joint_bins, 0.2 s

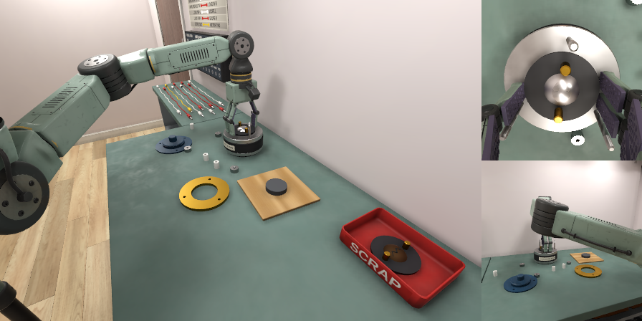R joints -44 105 86 77 77 97 70, 815 45 82, 0 0 -100, -97 24 0, 81. Torso joints 584. Base. Camera 319 -465 403, 58 61 -54, 71 -70 -4

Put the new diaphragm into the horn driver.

128 127 129 129 129 127 128 160 128 128 128 128
